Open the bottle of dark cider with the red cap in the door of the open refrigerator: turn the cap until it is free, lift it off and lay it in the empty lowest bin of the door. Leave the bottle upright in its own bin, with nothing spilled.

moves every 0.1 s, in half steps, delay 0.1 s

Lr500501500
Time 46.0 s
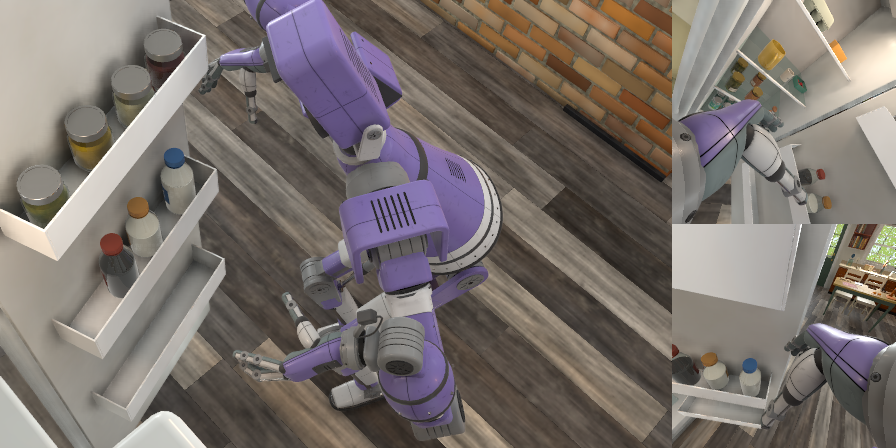C558 R468788493478592469419500558096t515488623i521606624m504606625r487607622e473754561 L491784375429523567559468574096t515512623i521394624m504394625r487393622e568836360

R501500502497502495500t500506501i500494501m500494500r500494500 L495502503498502501500t500494501i500506501m500506500r500506500
R504498507490506489500t500511501i500489501m500488500r500488500 L486508505495504503500t500490501i500510501m500511500r500511500
R507498514480514481500t500511501i500488501m500488500r500488500 L472516512492508506500t500487503i500507502m500506500r500506500
R509498523472520470500t500506500i500495500m500490500r500490500 L459526516488514507500t500497500i500501500m500501500r500501500
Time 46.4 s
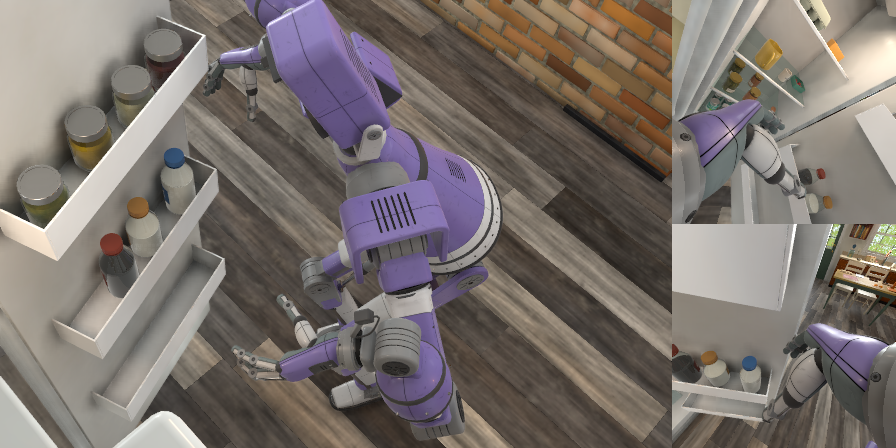C558 R469788494483591463422510562083t515498624i521595626m504596625r488596622e474757564 L488786376431524568562472573085t515503625i521403626m504402625r487402622e568837361

R512498528464526462500t500505500i500496500m500495500r500495500e510552550 L445532523485516511500t500499500i500501500m500501500r500502500
R515500531459532459500t500505500m500499500e517560556 L435536529485516511500t500487501i500508501m500505500
R516504533457534458500t500516501i500491501m500497500e523568557 L427540535487516511500t500500499i500500499m500503500r500502500
R518506533456536460500t500503500i500499500m500499500e533570558 L424544539487514509500t500497500i500501500r500501500
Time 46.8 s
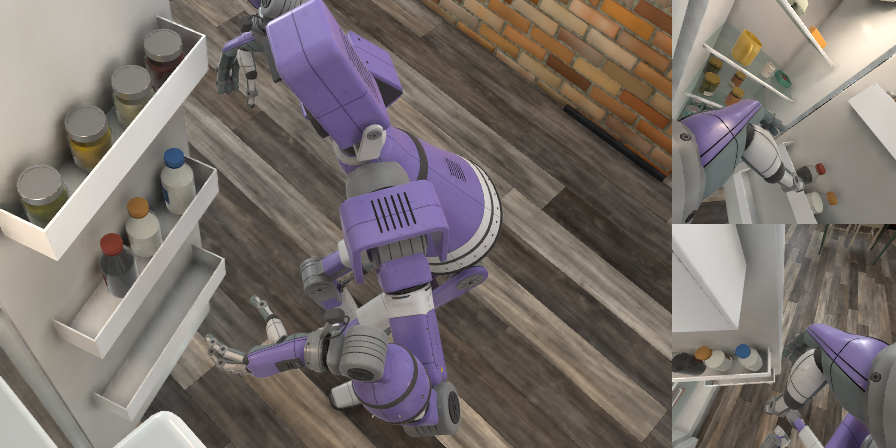C558 R472787498496582443441544568073t515503624i521591626m504592625r488591622e477765573 L477792381437527573572483568076t515496626i521407626m504405625r488404622e567839362

R516508533458540461500t500498500e548564557 L419546544489510510500t500488500i500507500m500504500
R517512531460542461500i500503499e554564555 L413548550490508508500t500504500i500500499m500499500
R517518529466544465500e554558547 L409548558491506504500t500507499i500498499m500499500e462480478
R516524527473544467500 L408548562491502502500m500498500e448478477
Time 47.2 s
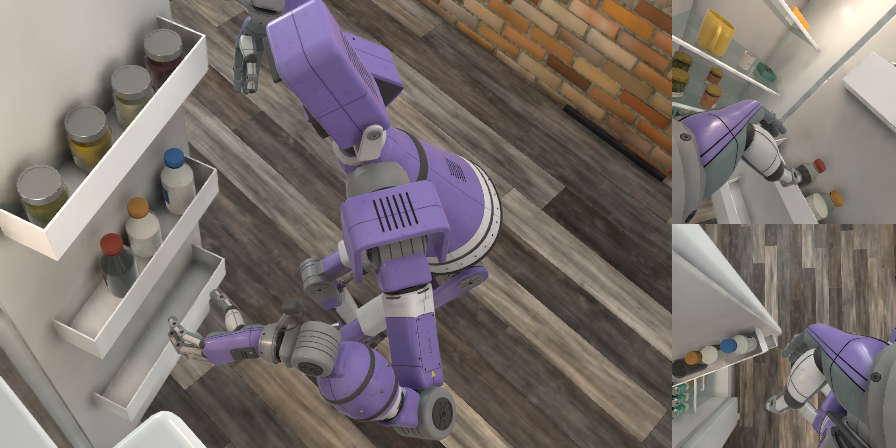C558 R476789505495560420483578560071t515504625i521590625m504590625r488591622e489783587 L457803392442530576578493562076t515497625i521407625m504405625r488404622e561838360

R513530522482544465500 L409546568489496501500e426486482
R508534516488542464500 L414544573485492500500e404506497
R503540511497540462500 L421538575477490500500e386528517
R500542508503536462500 L432532574468490502500
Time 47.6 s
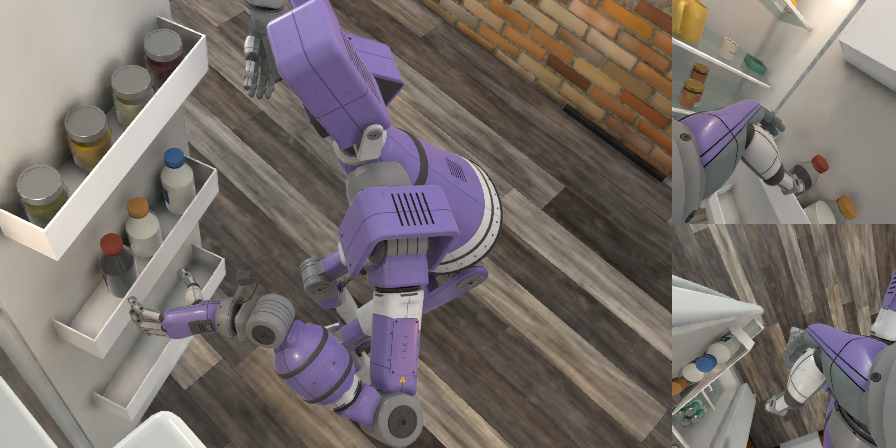C558 R478795508484554417518584552071t515504625i521590625m504590625r488591622e496788591 L441812405440536572577499564082t515502624i521405625m504405625r488404622e548837358

R499536506506528467500 L450520562466490504500
R497526503506518475500 L468510546470492503500
R498516500504508484500 L485504525481496501500
hold
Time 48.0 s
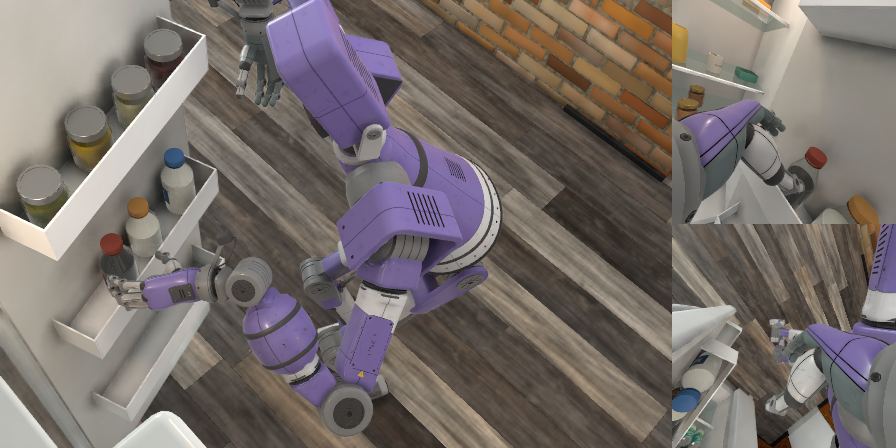C558 R477802510483561423545575549071t515504625i521590625m504590625r488591622e496790592 L431817417436549558573515567082t515502624i521405625m504405625r488404622e527843365

hold
L500500498
hold
hold
L495510505
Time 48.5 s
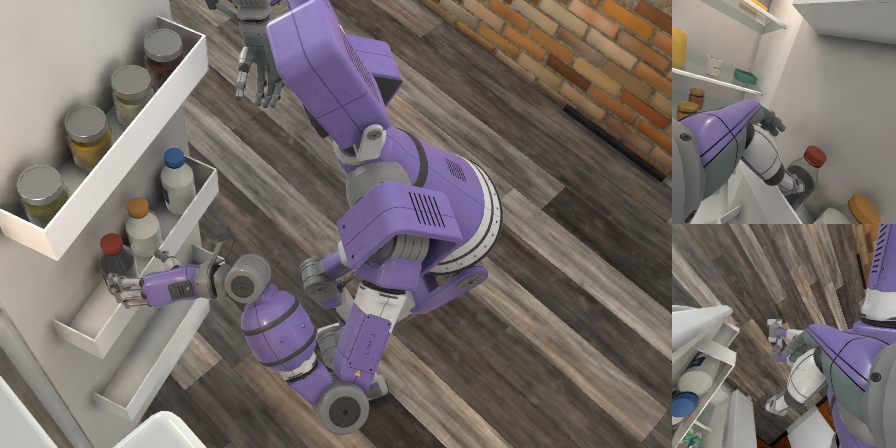C558 R477803509483561423546574549071t515504625i521590625m504590625r488591622e496790591 L431817417435550558572516567082t515502624i521405625m504405625r488404622e525843365

L489522512
L479536519
L472548528
L465556532
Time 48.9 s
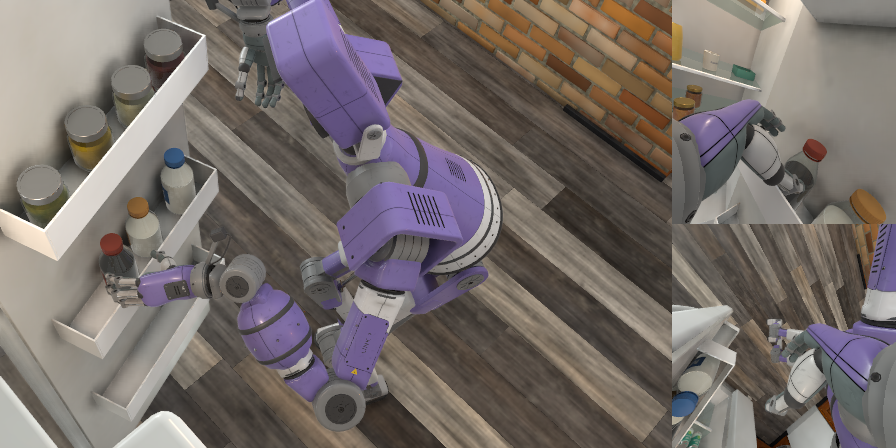C558 R477803509483561423546574549071t515504625i521590625m504590625r488591622e496790591 L428823420435550558572516567082t515502624i521405625m504405625r488404622e525846368

L462554536e485530535
L463546534
L470534528
L479524519
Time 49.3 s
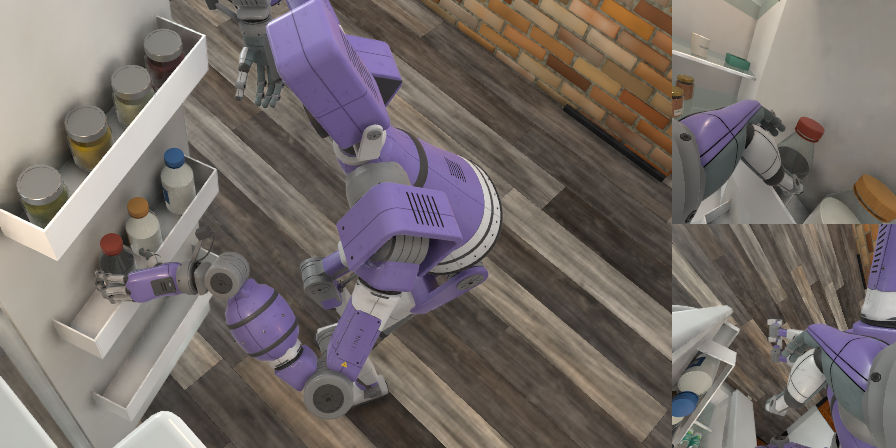C558 R477803509483561423546574549071t515504625i521590625m504590625r488591622e496790591 L419834428435550558572516567082t515502624i521405625m504405625r488404622e520853377

L484518515
L490508508
hold
hold
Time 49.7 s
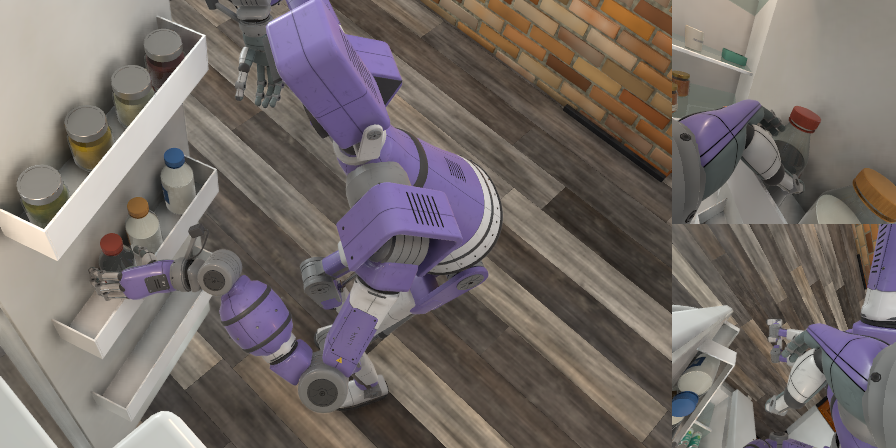C558 R477803509483561423546574549071t515504625i521590625m504590625r488591622e496790591 L417836430435550558572516567082t515502624i521405625m504405625r488404622e519855380

hold
Lt500494500i500507500m500506500r500506500
Lt500488500i500512500m500511500r500511500
Lt500488500i500513500m500512500r500512500
Lt500488500i500507500m500512500r500512500
Lt500502500i500501500m500505500r500505500
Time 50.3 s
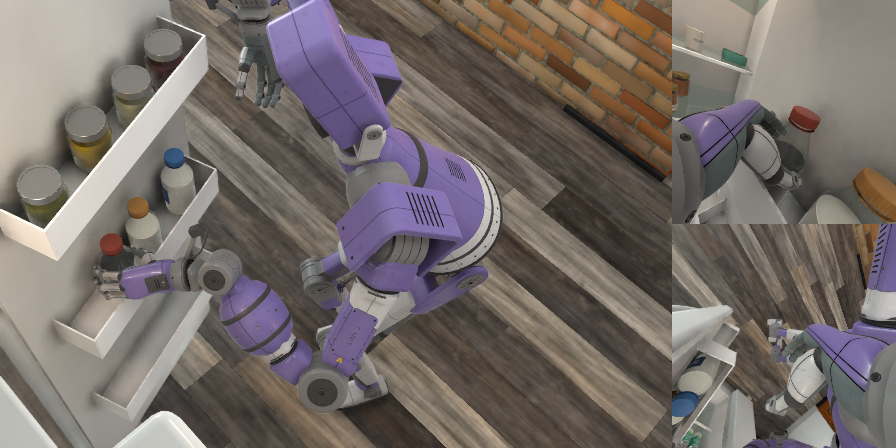C558 R477803509483561423546574549071t515504625i521590625m504590625r488591622e496790591 L417836430435550558572516567063t515493624i521416625m504416625r488415622e519855380

Lt500495500i500504500m500501499r500505500
Lt501480499i500511500m500504499
Lt502465495i499518498m500508498
Lt502461493i499520497m500510498r500505499
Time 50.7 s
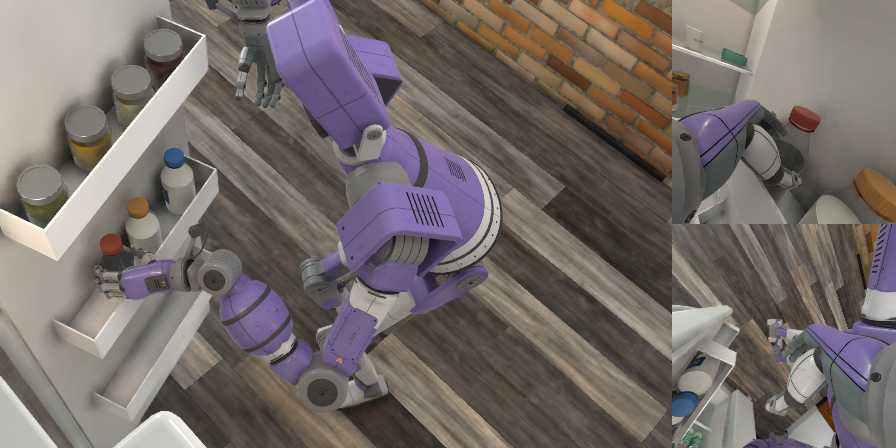C558 R477803509483561423546574549071t515504625i521590625m504590625r488591622e496790591 L417836430435550558572516567061t515493624i521417625m504417625r488421622e519855380

Lt502462492i499522496m500511498
Lm501512498r500506499
hold
hold
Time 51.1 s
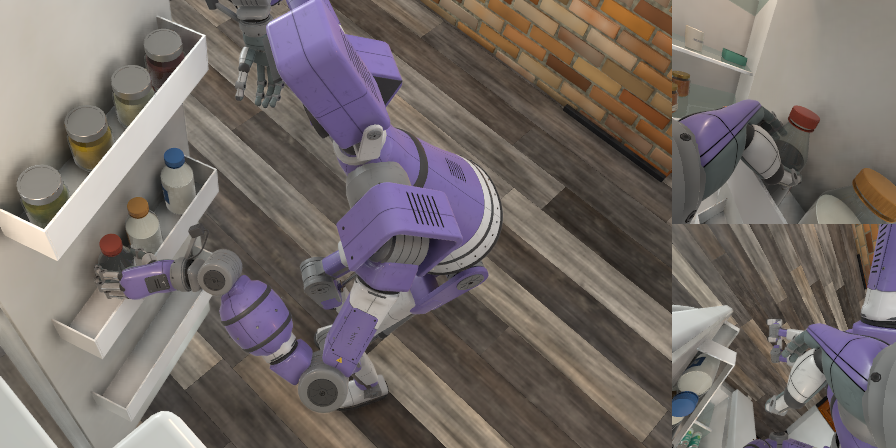C558 R477803509483561423546574549071t515504625i521590625m504590625r488591622e496790591 L417836430435550558572516567059t515491625i521417625m504418625r487422621e519855380

R498510500502506490500 L500494500
R496522501505512479500 L500484500
R492538500507518465500 L500470500
R490554498508524452500 L500460500
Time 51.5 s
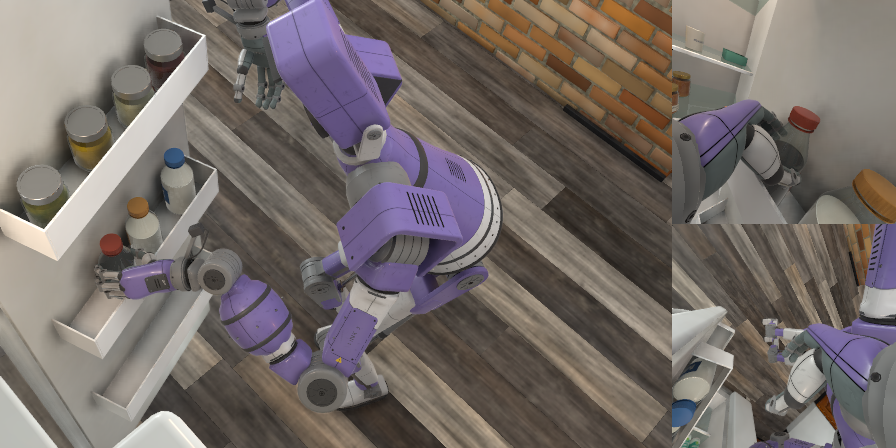C558 R477805509485564425553570548071t515504625i521590625m504590625r488591622e495790591 L417835430436550558572516567059t514492625i521418625m504418625r487422621e518854380

R486568497505526439500 L500452500
R484576498502528435500 L500450500t503464493i500519498m500511498e473478491
R485586500496530433500 L500448500t503466494i500518498e471474491
R487592501492532434500 L502448500t503467494
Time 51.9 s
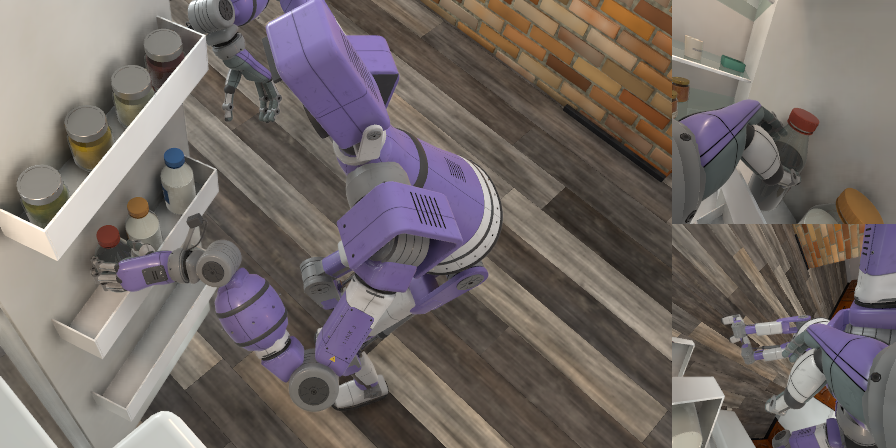C558 R475819509500570428584539538071t515504625i521590625m504590625r488591622e492793590 L417826430435550558572516567059t514491625i521419625m504417625r487422621e514851379

R491598504487534437500 L502446500t502468494i499517497m501510498r501504500
R494606507486538441500 L502444499
R499616512486544449500 L509444496t503467494
R506622518490550456500 L521446491
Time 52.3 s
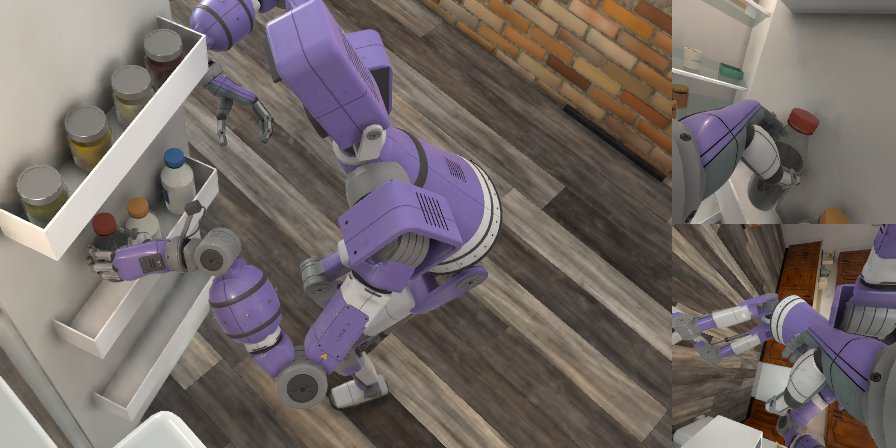C558 R473842509512558420599491509071t515504625i521590625m504590625r488591622e495800591 L417814429435550558572516567059t514492624i521419625m504417625r487422622e506845378

R513620522501554465500 L541460484500504502500
R519610523511552472500 L558480475500508502500e540488456
R522600526522550479500 L570504468500518500500
R524584527531546483500 L575526465500530498500
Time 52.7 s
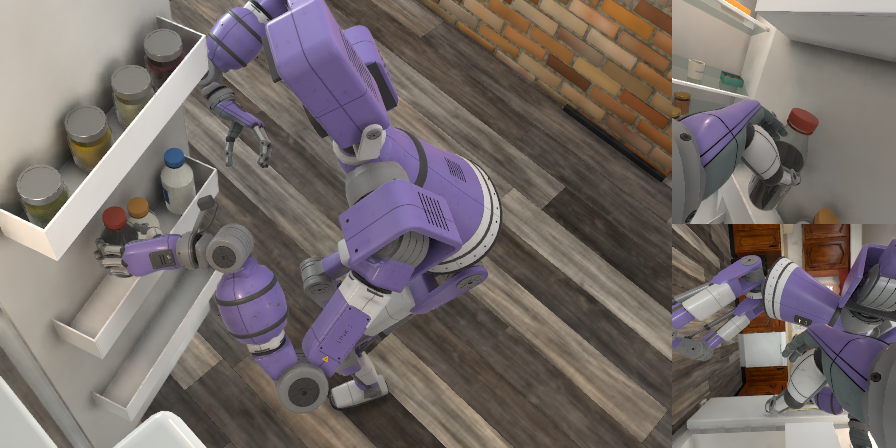C558 R475865513498557418592469476072t515504625i521590625m504590625r488591622e499801593 L425808426437550559574517565059t514492625i521419625m504417625r487422622e509842373

R527574525537542483500 L579550466500540500500
R525566523542538482500 L578568468500546500500
R523556522542534482500 L573586473500548500500
R519546521541530484500 L561594478500546500500
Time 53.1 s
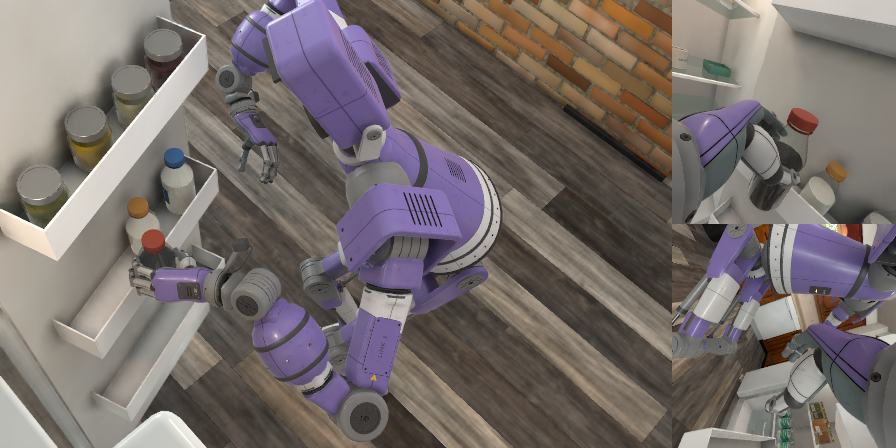C558 R479882520484577439574468441072t515504625i521590625m504590625r488591622e505799594 L442818420455550574589517543059t514492625i521419625m504417625r487422622e538840360

R516540518537524484500e516498504 L552598482500540500500e590450479
R513532514533520485500 L543594486502534500500e555490501
R512526511528516486500 L538600495502530499500
R514524512526514486500 L536604503500530500500
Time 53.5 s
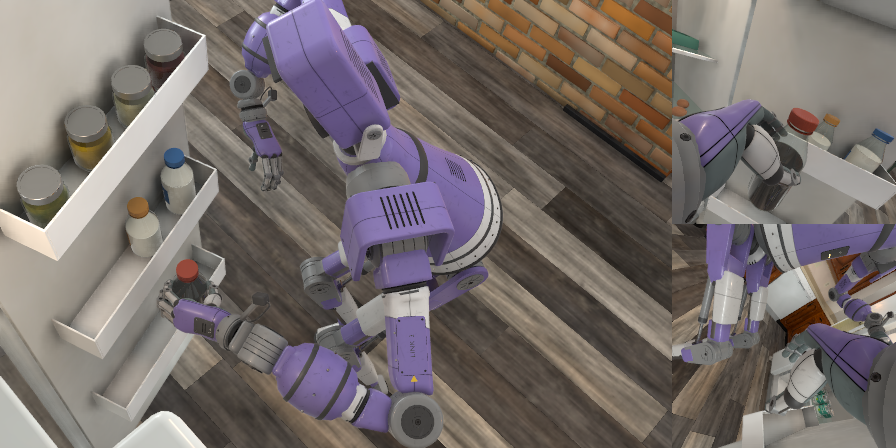C558 R483892524484592465558480421072t515504625i521590625m504590625r488591622e508798595 L454837417478550584597517515059t514492625i521419625m504417625r487422622e558832356

R510522511524514487500 L536610513500530500500
R510520511524514487500 L534618521500528500500
R508516508521510489500 L532616531498524500500
R506514508517508488500 L527612540498522500500
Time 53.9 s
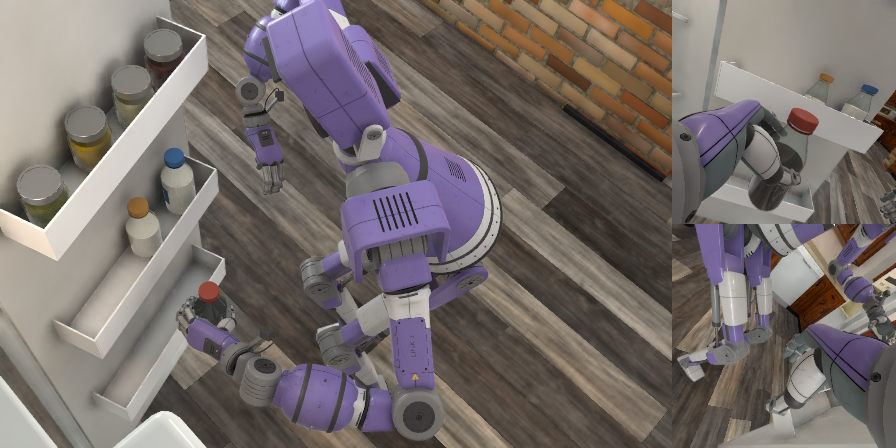C558 R485897527491598484548490413072t515504625i521590625m504590625r488591622e506799595 L462861419496549587598517495059t514492625i521419625m504417625r487422622e561846365

R504512507515508491500 L527610550500520500500
R505510505512506493500 L525608558500518500500
R505508503510504494500 L524604568498514500500
R503506503507504496500 L522596578498512501500
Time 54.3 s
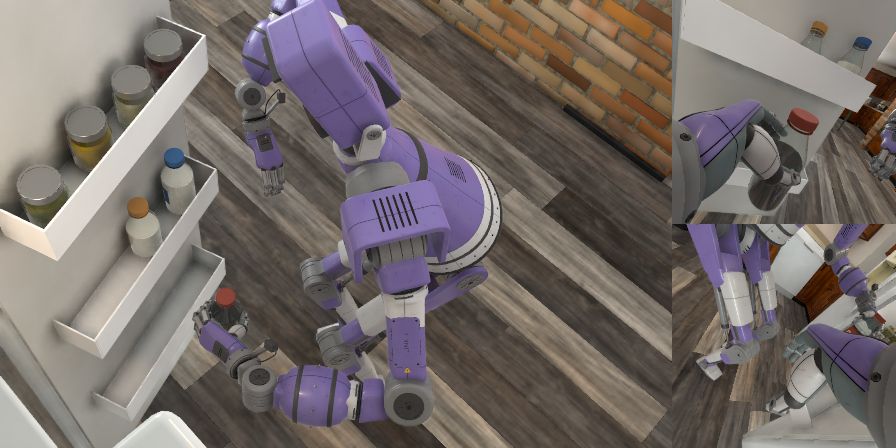C558 R487899529497600495542497409072t515504625i521590625m504590625r488591622e504800594 L468885430509549587597517480059t514492625i521419625m504417625r487422622e560857376

R503504503505502497500 L520586585498510501500
R501504502503502497500 L522582594498510500500
L520574600500508500500t504466494m500510498r501505499
R500500500 L520564602500506500500
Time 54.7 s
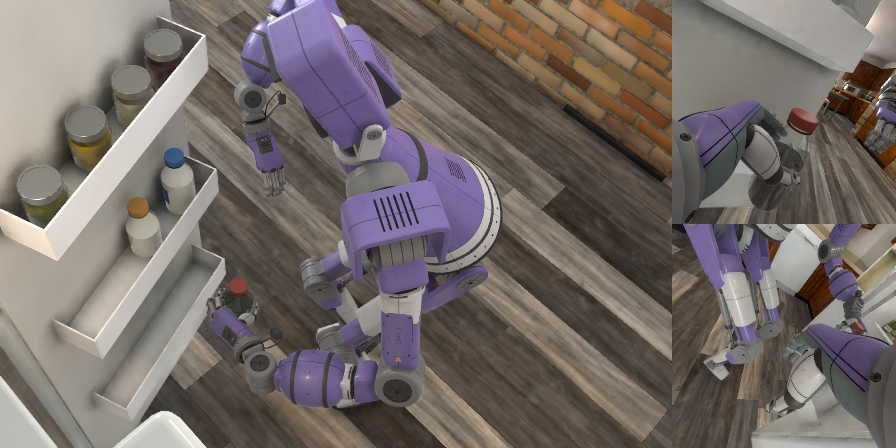C558 R488901530500600499540500409072t515504625i521590625m504590625r488591622e503801594 L473905448516550585595517472059t514492625i521419625m504417625r487422622e557866389

R502500500502500500500 L520556610e491526560
L519548612498502500500
R500500500 L520542616500504500500
L522536619
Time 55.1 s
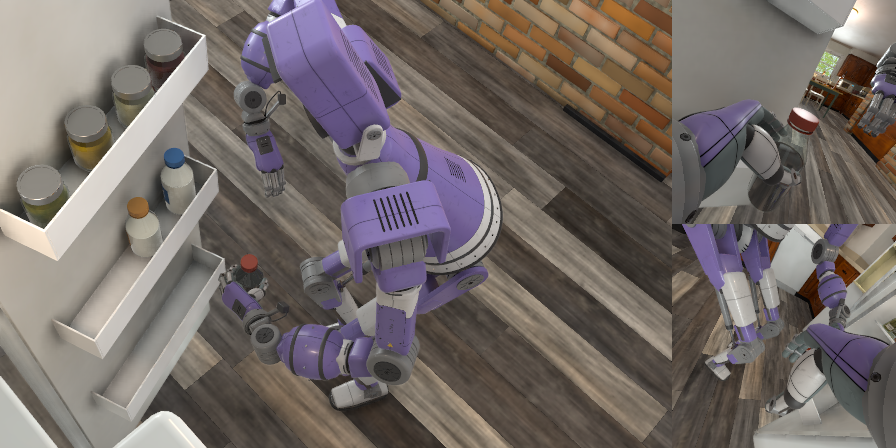C558 R488901530500600500540500408072t515504625i521590625m504590625r488591622e503801594 L478918471519550585594517469059t515492625i521419625m504417625r487422621e555872403

L521530621
L521524621498502501500
L523518623
L521514621
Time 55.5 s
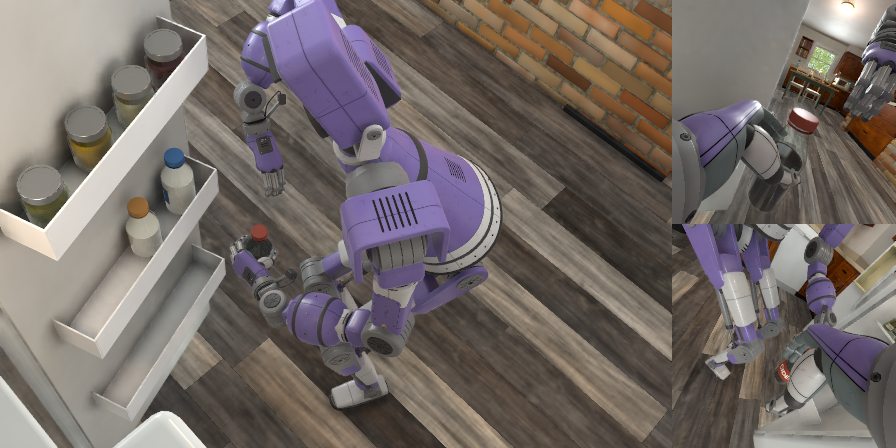C558 R488901530500600500540500408072t515504625i521590625m504590625r488591622e503801594 L482925497521550584593517467059t515492625i521419625m504417625r487422621e554875419

L517510603
L515504590500500500500e482496549
L514502576e476498529
L511502563e474498520
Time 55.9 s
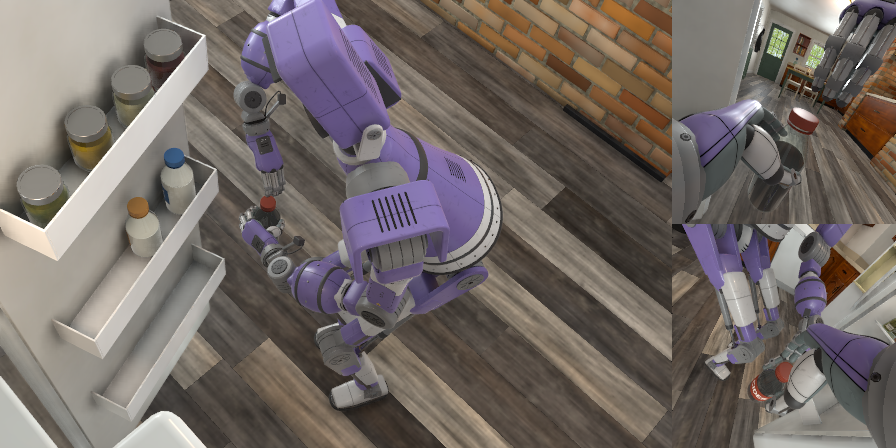C558 R488901530500600500540500408072t515504625i521590625m504590625r488591622e503801594 L486928520521550584593517467059t515492625i521419625m504417625r487422621e551875434

L507502537e484500513
Le493500502
hold
hold
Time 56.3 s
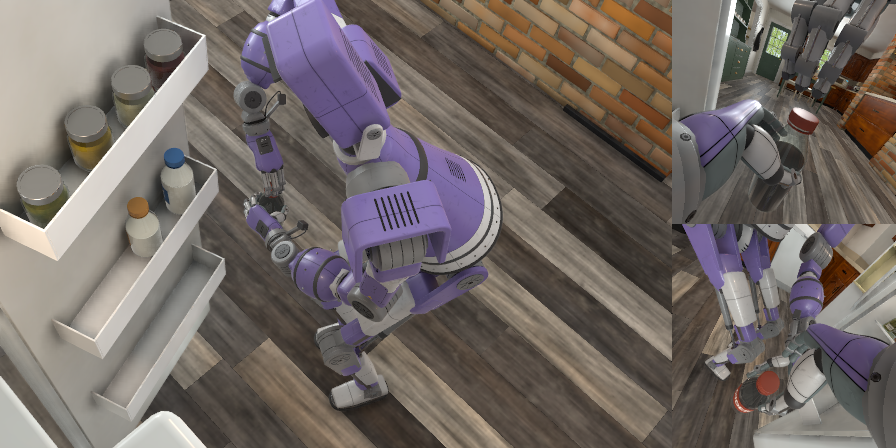C558 R488901530500600500540500408072t515504625i521590625m504590625r488591622e503801594 L488929529521550584593517467059t515492625i521419625m504417625r487422621e547874437

R501516496t500502500i500496500m500497500r500497500
R502534492498500500500t500507500i500494500m500495500r500492500
R502544490t500509500i500494500m500495500r500495500 Lt502466494
R501544494t500503500i500494500m500495500r500495500
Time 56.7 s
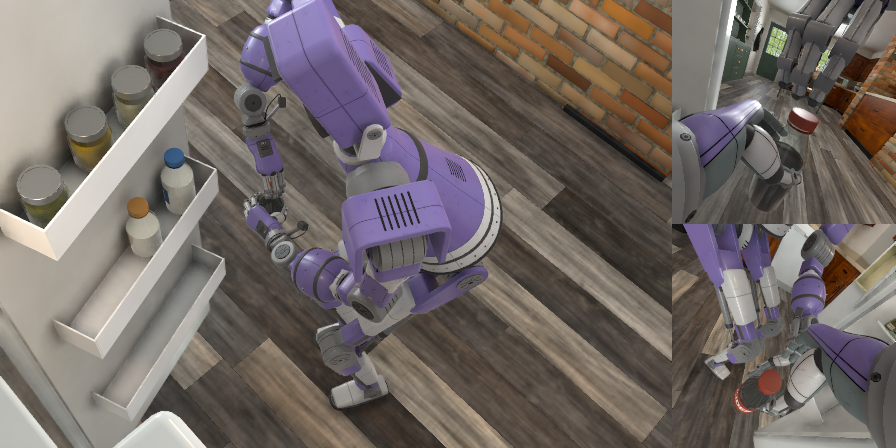C558 R488905529500600500540499408064t515508625i521586625m504587625r488586622e499804593 L488928529521550584593517467059t515492625i521419625m504417625r487422621e547874437

R501534496t500503500i500495500m500495500r500496500
R502522499t500502500i500498500m500499500r500496500
R500510500t501515498i500493499m500497499
Rt500502500i500499500m500498500
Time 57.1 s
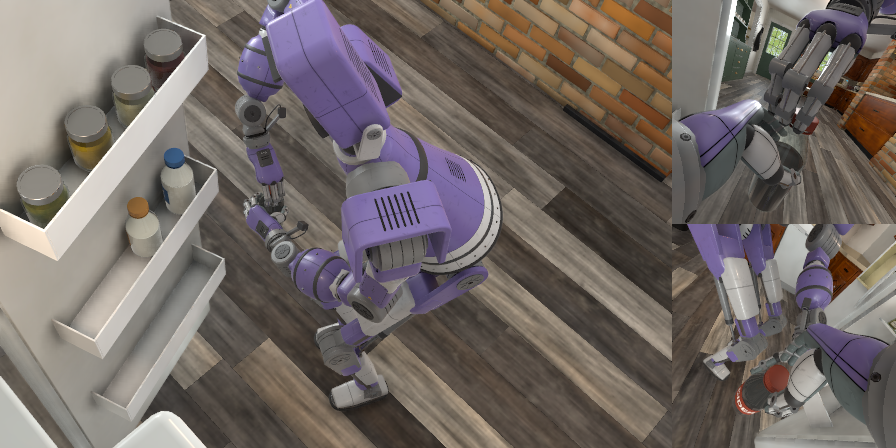C558 R488912528500600499540499408055t515512625i521581625m504583625r488582622e496808591 L488928529521550584593517467059t515492625i521419625m504417625r487422621e547874437

R500500500t500508499i500494500m500495500
Rt499494501i500503501m500499501
Rt500501500i500498500m500498500r500497500
Rt500498500i500494500m500494500r500492500
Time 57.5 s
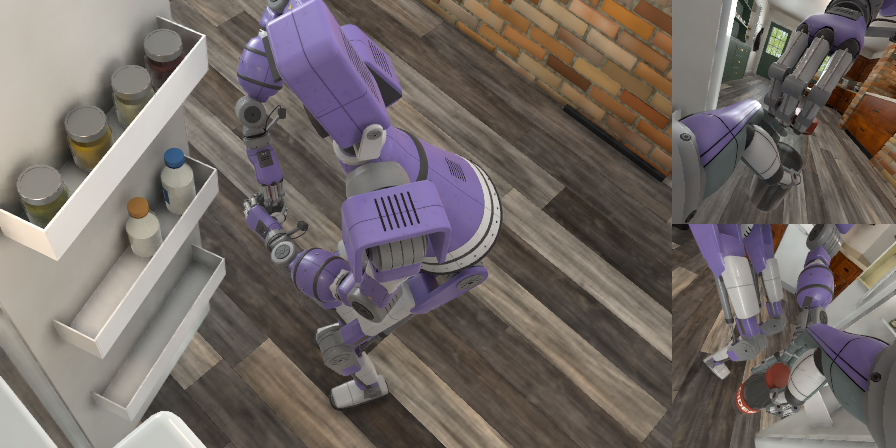C558 R488912528500600499540499408045t515518624i521577625m504579625r488581622e496808591 L488928529521550584593517467059t515492625i521419625m504417625r487422621e547874437

R500500500500498500500i500488500m500488500r500488500
Rt500501500i500493500m500491500r500491500
Rt501512498i500497499m500499499
Rt502527494i500491497m500498498
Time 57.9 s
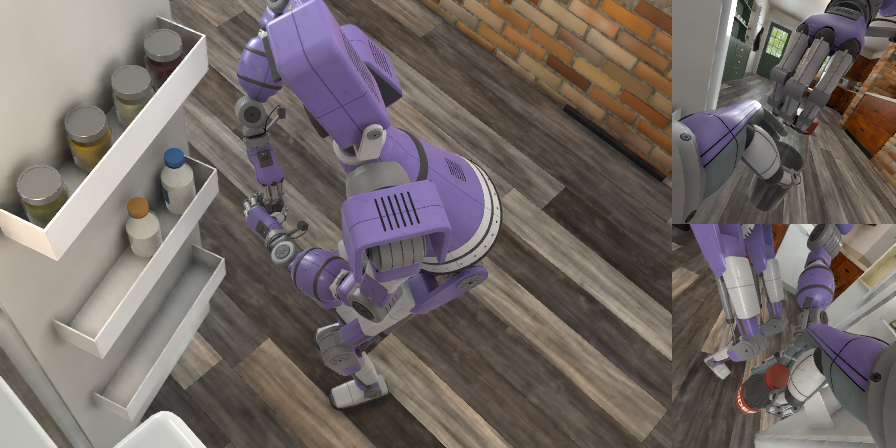C558 R488912528500600499541499409038t515516624i521569626m504569626r488570622e496808591 L488928529521550584593517467059t515492625i521419625m503417625r487422621e547874437

R500500500500496500500t503538488i499483494m500494497
R500500498500486500500t503536487i499478493
R500498498500476500500t504535487i499474492m500491498r500498500
R500498498500458500500i500473491m501491497r500497500
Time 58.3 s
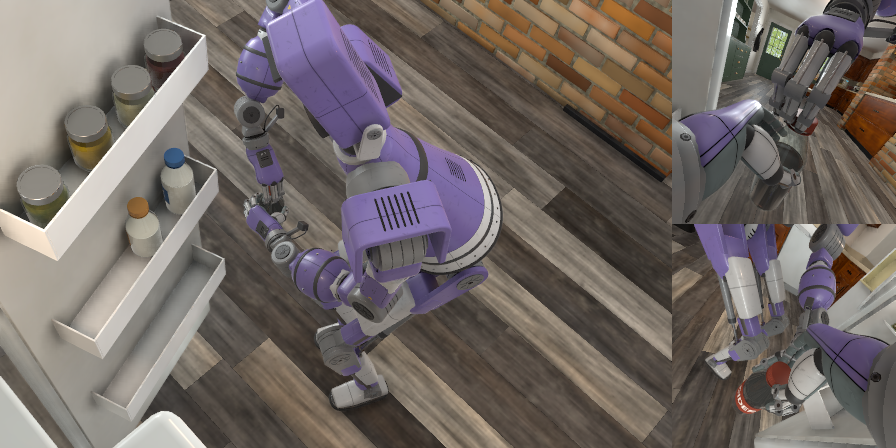C558 R488912529500600500544500410031t515524624i521572625m504569624r488569622e495808591 L488928528521550584593517467059t514492625i521419625m504418625r487422621e548874437

R502498499500442500500
R500500498500426500500t500535486
R502500499500412500500t498532489i498477493m500495498
R500498500500408500500t498530490i498478493e444528461
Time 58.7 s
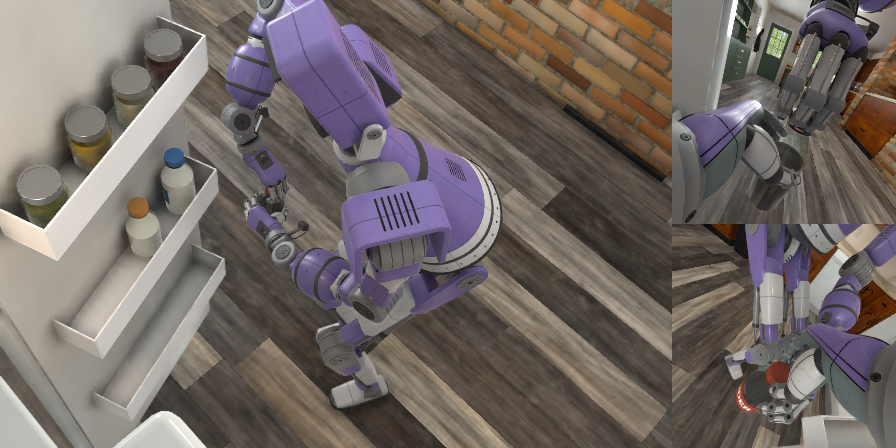C558 R488912528500600500575500434031t518524624i522571625m504567624r488566622e490812588 L488928528520550584593517467059t514492625i521419625m504418625r487422621e548874437

R500498500500406500500
R498498500500406500500t504529491
R500500498502406500500t505527492i499480494
R500500498502406500500e445522447
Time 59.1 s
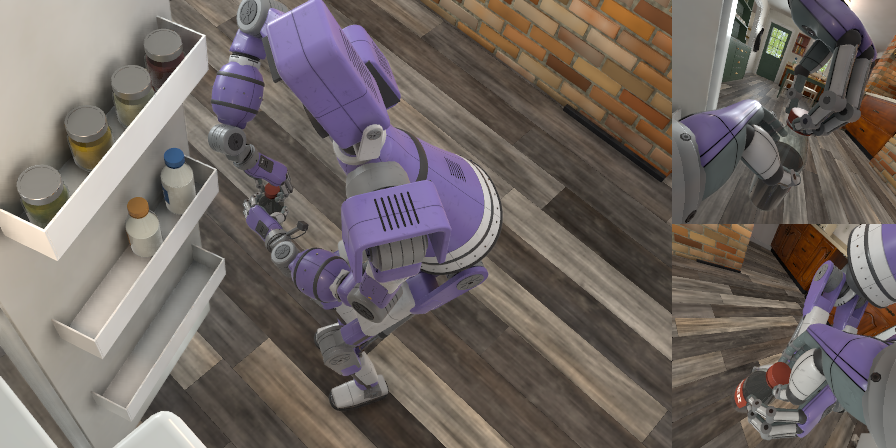C558 R488912529500600499600500504031t513524624i522571625m504569624r488566622e477819577 L488928528521550584593517467059t514492625i521419625m504418625r487422621e548874437

R498500500500406500500
R498498500500406500500
R498498500500408500500t504528491i498479494
R499500498500406502500
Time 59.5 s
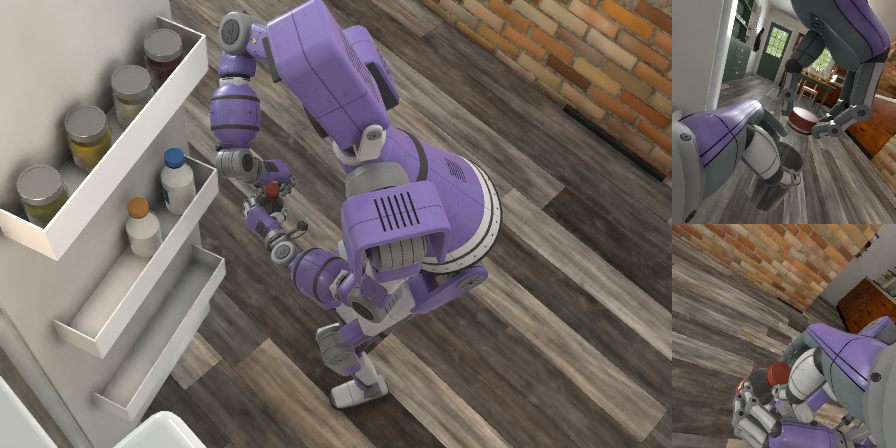C558 R488912529501600500581499559031t514524624i522571625m504569624r488566622e469822570 L488928528521550584593517467059t514492625i521419625m503418625r487422621e547875436

R499500498500412502500e470516453
R499498498500420502500t505529490
R499498498500432500500
R499500498500450500500
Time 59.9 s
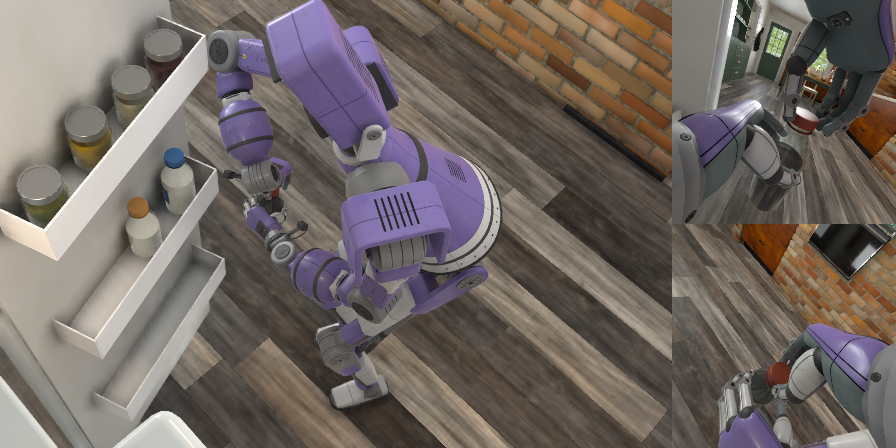C558 R488912529500600500524500597031t514524624i521571625m504569624r488566622e463826559 L487928528521550584593517467059t515492625i521419625m503418625r487422621e547875436

R499500498500466502500
R499500498498480501500
Lt503465493i500518498m501510498r501504500
hold
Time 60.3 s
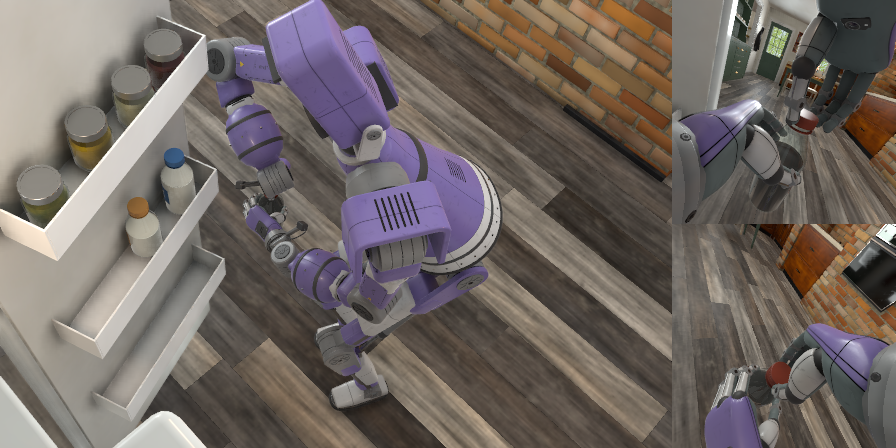C558 R488912528500600501503499600031t515524624i521572625m504569624r488566622e462827557 L487929528521550584593517467059t515492625i520419625m503418625r487422621e547875436

hold
Rt502515496i500488497m500497499
R500500498500502500500t499500500i500499500m500499500
Rt500499500i500501500m500501500r500501500
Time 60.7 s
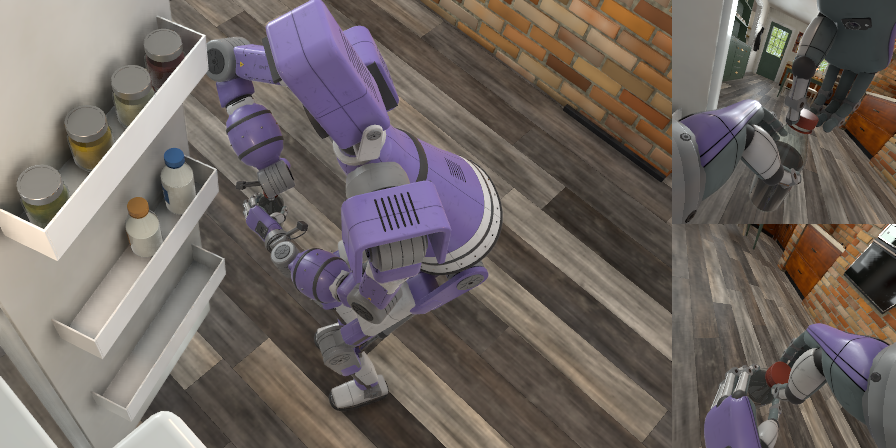C558 R488912529500600501502499600031t515524624i521572625m504569624r488566622e462827557 L488929528521550584593517467059t515491624i521418625m503417625r487422622e547875436

R500500500498504500500t500499500i500501500m500502500r500502500
R500500500498512500500t500499500i500502500m500503500r500503500 Lt502466494
R500500500500524500500t500498500i500502500m500503500r500504500
R498500500500542500500t501491500i500508500m500509501r500512500
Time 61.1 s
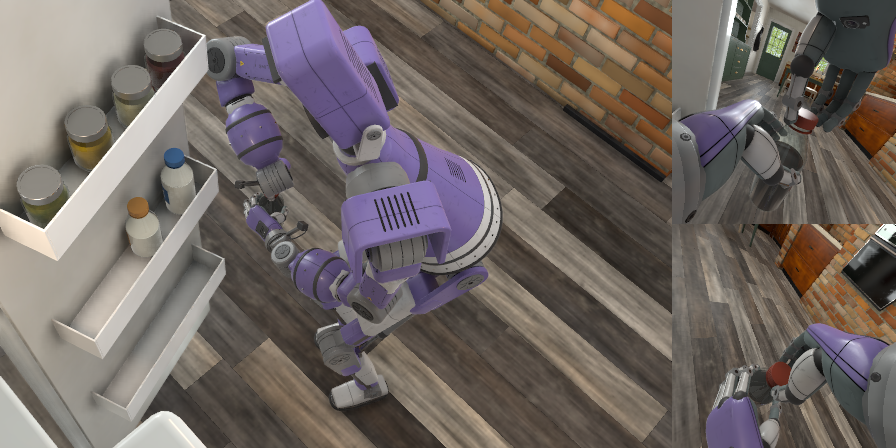C558 R488911528500600501506499600036t514522624i521574625m504571624r488568622e462827558 L488929529521550584593517467059t515491625i521418625m504417625r487422622e547875436

R500500500500558500500i500509500m501512501r500512500e511488523 Lt502467494i499518498
R500500500500572500500i500506500m500508501 Lt502468494i499517498
R500500500500584500500i500500499m500501500
R500500500500592500500i500498500m500498500
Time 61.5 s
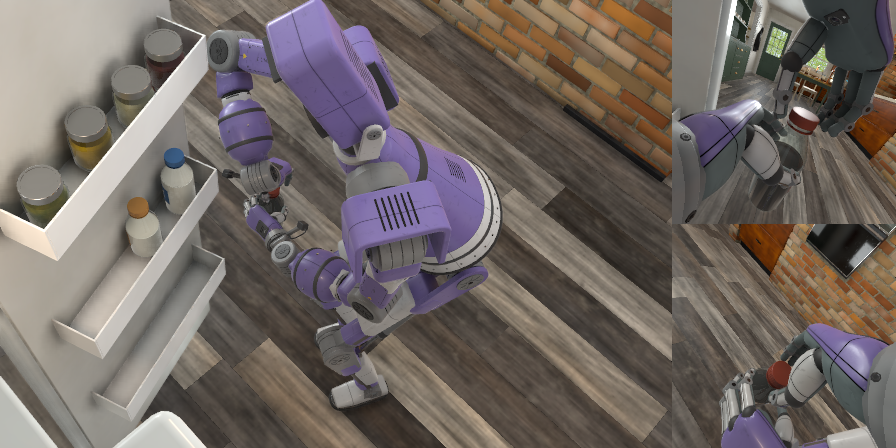C558 R488912528500600501552499586054t515513624i521583625m504583625r488581622e466824565 L488928529521550584593517467059t514492624i521418625m504417625r487422622e547875436

R500500500500592500500i500498500
R500500500500590500500e534476546
R500500500500592500500
R500500500500590500500
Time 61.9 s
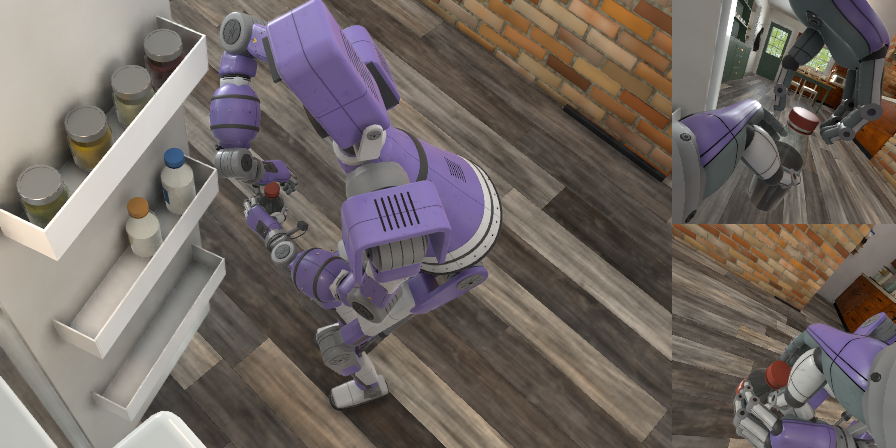C558 R488912528501600501591499541053t515513624i521580625m504581625r488581622e472821572 L488929529521550584593517467059t514492624i521418625m504417625r487422622e547874437

R501500502498592500500
R500500502498592501500
R500500500500590502500
R500500500500588500500
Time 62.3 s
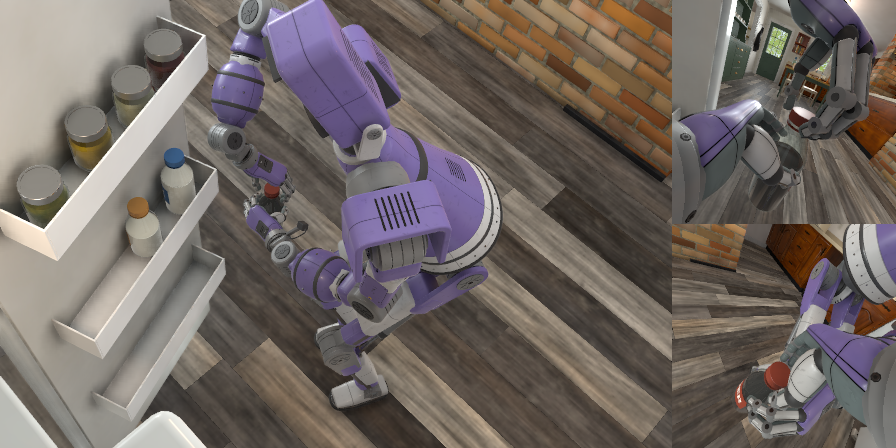C558 R488912528500600500597500475053t515513624i521580625m504581625r488581622e482816582 L488928529521550584593517467059t514492624i521418625m504417625r487422622e547874437

R502500500498588500500
R502500500498578500500
R502500500500566500500
R502500499500550500500 Lt503467494
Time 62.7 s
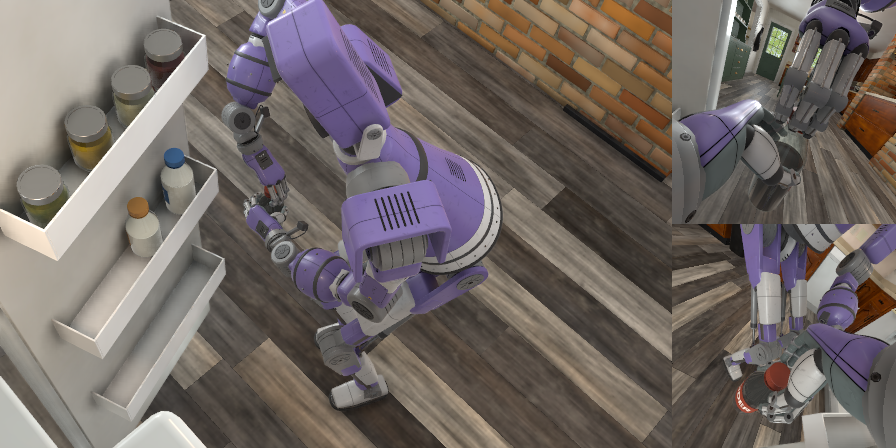C558 R488912529500600500563500423053t515513624i521580625m504581625r488581622e493810589 L488928529521550584593517467059t514492624i521418625m504417625r487422622e547874437

R502500499500532500500t500501500
R500500500500514502500
hold
Lt503469494
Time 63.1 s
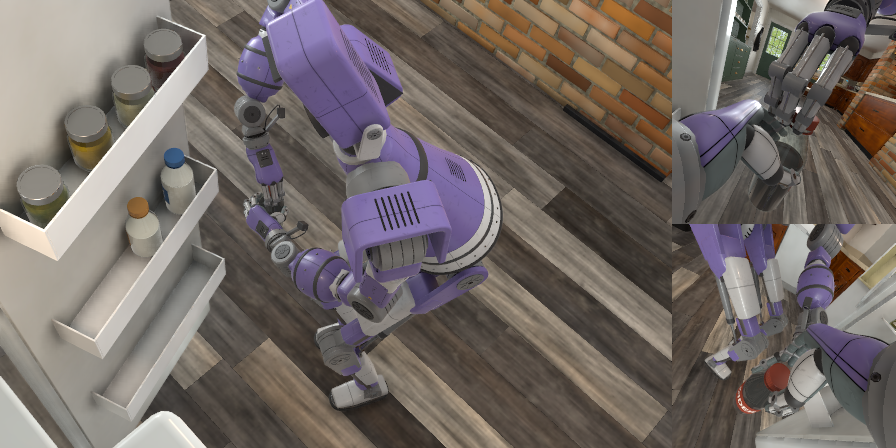C558 R488912528500600500540500408052t515513624i521580625m504581625r488581622e497808591 L488928529521550584593517467059t514492624i521418625m504417625r487422622e547874437

hold
Rt500503500i500497500m500497500r500497500 Lt504468494
Rt500508500i500492500m500492500r500492500
Rt500512500i500488500m500488500r500488500
